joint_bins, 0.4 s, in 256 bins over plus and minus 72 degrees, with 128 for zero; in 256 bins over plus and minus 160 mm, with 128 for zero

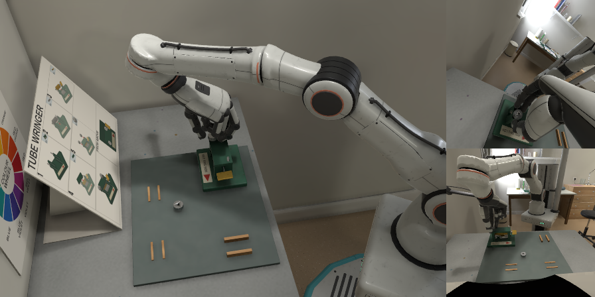R joints -4 48 49 -83 160 88, 648 -28 114, 0 0 -100, -92 -39 0, 29, tips 20 41 176, 34 92 178, 9 93 178, -14 57 84, -31 57 76. Torso joints 396. Base. Camera 251 732 934, 30 -63 -72, -91 -41 -2

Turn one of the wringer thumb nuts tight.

123 118 144 142 95 132 56 129 128 128 127 128 128 128 128 128 127 128 131 128 128 131 128 128 128 128
